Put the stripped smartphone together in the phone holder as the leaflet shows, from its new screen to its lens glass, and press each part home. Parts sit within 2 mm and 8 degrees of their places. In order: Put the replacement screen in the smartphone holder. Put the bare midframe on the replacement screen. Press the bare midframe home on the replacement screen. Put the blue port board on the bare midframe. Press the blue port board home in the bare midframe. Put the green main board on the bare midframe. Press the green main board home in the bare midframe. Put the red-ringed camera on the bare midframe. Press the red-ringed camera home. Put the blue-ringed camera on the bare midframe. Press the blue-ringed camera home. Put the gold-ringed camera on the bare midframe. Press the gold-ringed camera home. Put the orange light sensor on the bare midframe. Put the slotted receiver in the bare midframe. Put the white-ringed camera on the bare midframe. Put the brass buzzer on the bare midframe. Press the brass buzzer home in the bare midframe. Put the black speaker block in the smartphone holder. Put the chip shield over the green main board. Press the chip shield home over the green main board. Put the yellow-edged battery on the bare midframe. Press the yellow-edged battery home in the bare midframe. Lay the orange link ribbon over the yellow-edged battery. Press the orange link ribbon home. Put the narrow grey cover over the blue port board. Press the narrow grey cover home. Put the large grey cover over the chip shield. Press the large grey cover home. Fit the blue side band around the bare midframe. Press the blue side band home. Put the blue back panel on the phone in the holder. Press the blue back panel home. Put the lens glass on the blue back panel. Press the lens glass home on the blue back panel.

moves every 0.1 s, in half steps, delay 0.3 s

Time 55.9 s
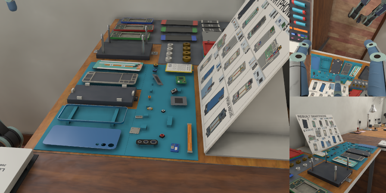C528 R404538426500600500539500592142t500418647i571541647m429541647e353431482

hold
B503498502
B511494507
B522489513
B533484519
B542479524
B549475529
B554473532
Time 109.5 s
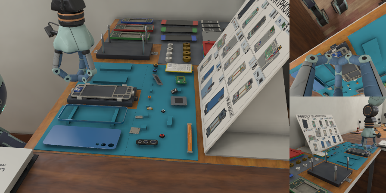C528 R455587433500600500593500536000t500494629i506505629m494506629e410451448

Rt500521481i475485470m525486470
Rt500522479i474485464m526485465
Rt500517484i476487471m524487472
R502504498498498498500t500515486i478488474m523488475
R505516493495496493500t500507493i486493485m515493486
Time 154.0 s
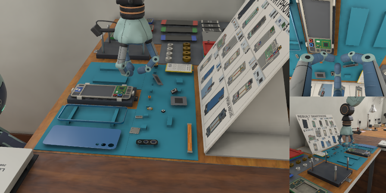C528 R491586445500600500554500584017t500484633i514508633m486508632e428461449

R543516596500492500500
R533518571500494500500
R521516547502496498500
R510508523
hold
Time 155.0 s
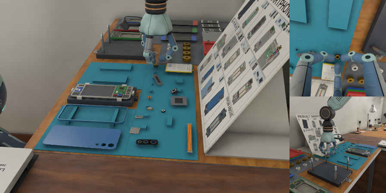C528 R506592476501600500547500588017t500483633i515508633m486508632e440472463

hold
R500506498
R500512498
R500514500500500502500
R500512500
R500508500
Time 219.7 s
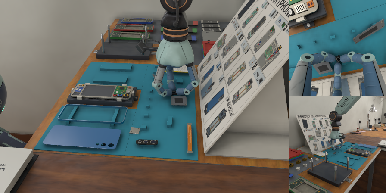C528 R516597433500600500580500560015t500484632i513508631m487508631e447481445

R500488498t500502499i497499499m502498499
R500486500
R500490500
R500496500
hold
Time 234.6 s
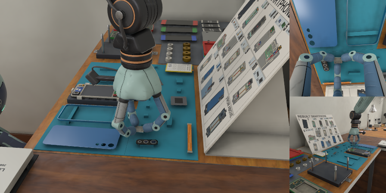C528 R493594389500600500565500576020t500482632i516509633m484508633e437475426

R491486538
R482482568
R474484594
R471486611
R472488615
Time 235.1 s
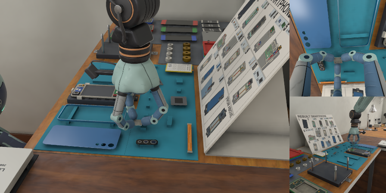C528 R492593395500600500566500576020t500482632i516509632m484508633e436473428

R471494611
R473498602
R479502577
R486506549
R494508523
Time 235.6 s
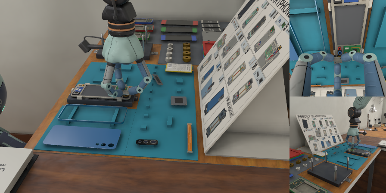C528 R484590424501600499565500576020t500482632i516509632m484508633e429463442

R499506508
R500506502
R500506500
R500506498
hold
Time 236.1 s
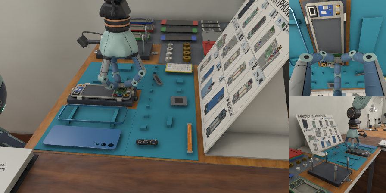C528 R482591434500600500566500576020t500482632i516509632m484508633e427461446

hold
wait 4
Rt500501500i498500499m501499499
Rt500501500i499500500m501500500
Rt500498500i502501500m498501500
Rt500496500i504502500m497502500
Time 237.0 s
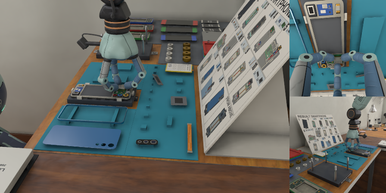C528 R482592434500600500565500576020t500482632i516508632m484509633e428461446

Rm496502500
Rm497502500
Rt500499500i501501500
hold
hold
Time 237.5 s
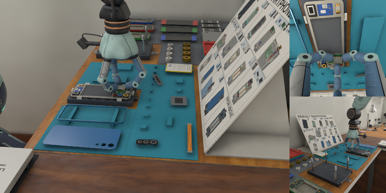C528 R482592434500600500565500576026t500479632i519510632m482510633e428461446

R502496500
R502492500
R500490500
R498492500
hold
hold
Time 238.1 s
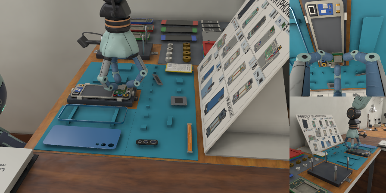C528 R482591434500600500565500576029t500478632i520511632m480511633e427461446

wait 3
R500498500t500511500i490495500m510495500
R502496500t500507497i491495495m509495495
R502496500t500504500i497498500m504498500
R502496500t500503500i496498500m504498500
Rt500501502i498499503m502499502
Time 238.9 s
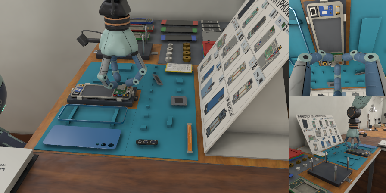C528 R482590434500600500565500576021t500482633i516509633m484509633e426460446

Rt500503501m503498501
R500502502t500504497i495497496m506497496
R502504502t500515490i482490484m518489484
R502506500t500504498i494497496m506497496
R500508500t500508495i487493491m512494491
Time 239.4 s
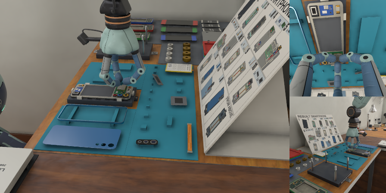C528 R482589434500600500565500576009t500487633i511506633m490506633e426460446

R500516500t500497504i503502504m496503504
R500522500t500497503
R500518500
R500512500
Ri503502503
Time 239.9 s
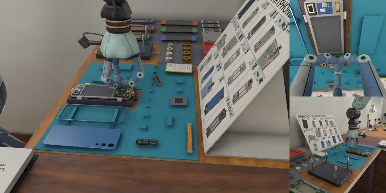C528 R482592434500600500565500576000t500491631i507504631m493503630e428461446

Rt500497503m497502503
Ri504503504
Rt500496504m496502504
Ri505503504m496503504
Rt500495505i505504505m495503505
R500508500t500493505i508505505m493504505
R500496500t500492505m492505505
R500480500t500492505i508506505m492505505
R500470500t500494503i506504503
R500466500t500501499i499499499m501499499
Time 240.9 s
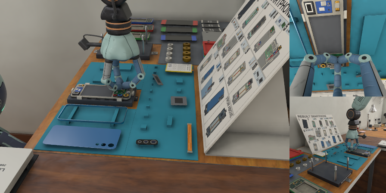C528 R482592434500600500565500576005t500490632i509505632m491505632e429462446

R500478500t500504497i496497497m504498497
hold
hold
R500500500m501499499
hold
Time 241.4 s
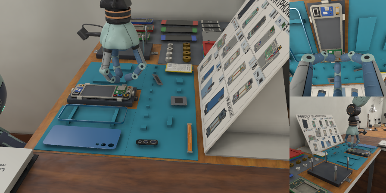C528 R482586434500600500565500576014t500486634i513508634m487508634e424459447

hold
R505496505t500488500i510506500m490506500
R512494512500502500500t500480503i521512506m479512506
R520494521500506500500t500475510i530517514m470517514
R527496528500510500500t500472513i526515513m474515513
R530498533500510500500
R533498535500512500500
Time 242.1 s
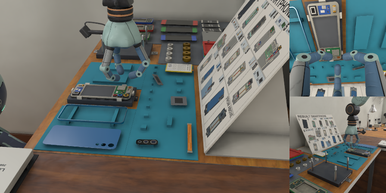C528 R484585436500600500566500575038t500473635i523514636m477513636e425459447

R535498535502512500500
R535500535502510500500
R535500535500510500500t500499500
R533500535500512500500t500499500
R533500535500512498500
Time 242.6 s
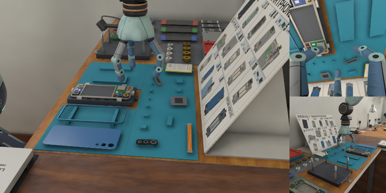C528 R493584445500600500574500567086t500450647i544526647m455526647e429462450

R533500535500510500500
R533502535500510500500
R535502535502512500500
R533502535502512500500
R533502535500512498500
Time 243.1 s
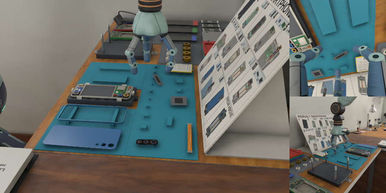C528 R502585454500600500580500559087t500449647i545526647m455526647e434466454

R533504535500510498500
R533504535500510500500
R535504536500512500500
R533504535500512500500
R533504535502510500500
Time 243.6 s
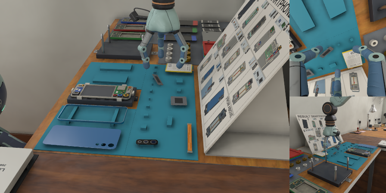C528 R511585464500600500586500550087t500448647i545526647m455526647e440471457

R533506535502510498500
R532508533500510498500
R530508531500510500500
R522508522500508500500
R513508516
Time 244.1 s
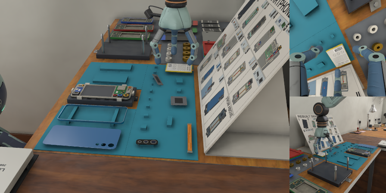C528 R520587473500600500591500541087t500448647i545526647m455526647e446478462

R508504509
R502502502500502500500
hold
hold
hold
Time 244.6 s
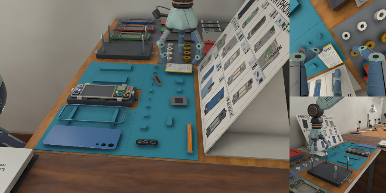C528 R525588478500600500593500537087t500448647i545526647m455526647e449483465

R500506500
R500512500
R500514500
R500512500
R500508500
hold
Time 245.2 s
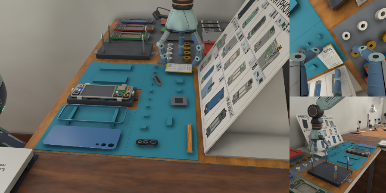C528 R525590478500600500593500536087t500448647i545526647m455526647e450484465

hold
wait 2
Rt500505500i496498500m504498500
hold
Rt500505500i496498500m504498500
Rt500505500i496497500m504497500
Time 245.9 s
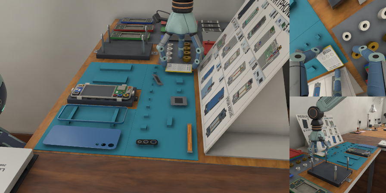C528 R525592478500600500593500536087t500449647i545526647m455526647e450485465

Rt500502500i498499500m502498500
R500500500502500500500t500505499i494496499m507496499
R500498500t500505499i494497499m507496499
R498492500t500505499i494497499m507496499
R498488500t500506499m506495499
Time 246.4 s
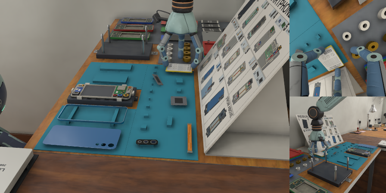C528 R525591478500600500593500536077t500454647i540523647m459524647e450485465

R500486500m505494499
R500490500m504493499
R500494500t500504499m503494499
Rt500504500i501500501
Rt500503500m502495500
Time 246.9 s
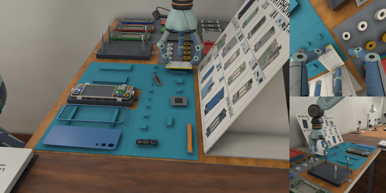C528 R524589478500600501593500536070t500455646i534520646m462525647e449483465

Ri502501500
Rt500505499i499500499m504494499
Rt500506499i498499499m506493499
hold
hold
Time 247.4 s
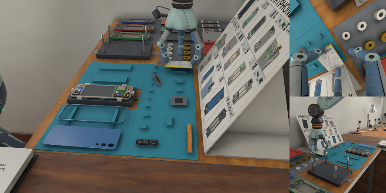C528 R524588478500600501593500536071t500455647i535520646m460524647e449483465

R486494490
R470486477
R446482459502498498500m505493499
R425484444504498499500t500505499
R413486434504498501500
R409490433504498501500
R407492433504498499500
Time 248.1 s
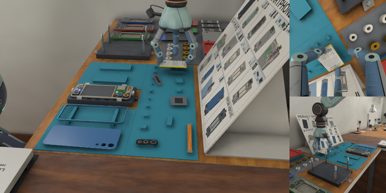C528 R518586473501600501593499537070t500455646i533519646m461524647e444477462

R409494433504500501500i501500500m505494499
R409498433504500501500m504494499
R411502433504498501500
R414504436504498501500t500504500
R419506441504498501500
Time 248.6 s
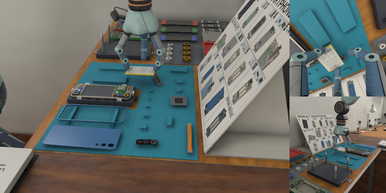C528 R493584455502600506593496538070t500455646i533519646m460524647e428461453

R439510454t500505500
R460512469t500506499i499500500m506494499
R481510487
R495508497500500500500m506493499
R500506500
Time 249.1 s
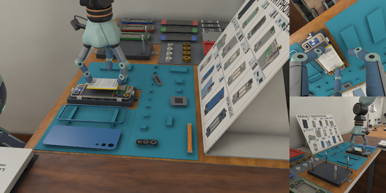C528 R471585439502599510592494539070t500455647i533519646m460523647e417454447

R500506500
R500506500
hold
hold
R500500500
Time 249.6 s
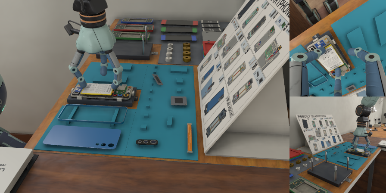C528 R469587437502599510592494539070t500455647i533519646m461524647e417455446

hold
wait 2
Rt500503500m503496500
Rt500499500m501500500
Rt500498500i502501501m498501500
Rt500495500i504502501m496502500
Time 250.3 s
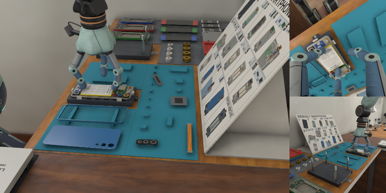C528 R469588437502599510592494539070t500455647i533519646m461524647e418455446

Rt500490500i512507501m490505500
Rt500488500i514508501m490505500
Ri512507500
Rt500496500i508504500
hold
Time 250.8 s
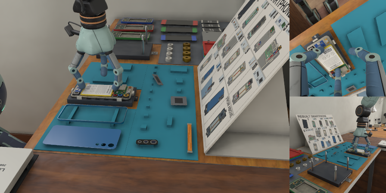C528 R469588437502599510592494539079t500450647i537521647m457526647e418455446

Ri502501500
R500498500
R500494500
R500492500
R500492500
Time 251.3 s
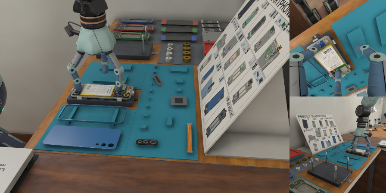C528 R469588437502599510592494539099t500442647i549528647m450529647e418455446

R500494500
hold
hold
hold
hold
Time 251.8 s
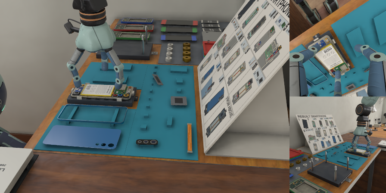C528 R469586437502599510592494539099t500442647i549528647m450529647e417454446

hold
R500496500t500512500i491495500m509494500
R500494498498500500500
R499494496t500511500i490495500m510494500
R501498496498500500500t500508497i490494494m510494495
R501500494496500501500t500510491i489494490m510494491
R499500494t500511488i489494486m511494487
R499500494498500500500t500513491i494497498m507496497
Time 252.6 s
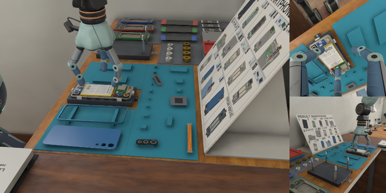C528 R469585437502600509592495539077t500454647i540523647m459524647e416454447

R499502494496500501500t500517494i483490493m519489492
R499504494t500499500i498499497m503499496
R499506494498500500500i501500495m499501495
R499506492496500501500t500492499m493504499
R499506494t500503497i499499498m501499498
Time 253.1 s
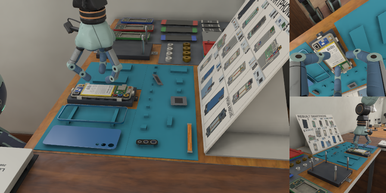C528 R468585435501600506592497539036t500474634i523513636m478513636e416454447

R499506494496500501500t500502497i501501500m499500500
R499506494
R499508494498500500500
R501508494496500501500
R501510494
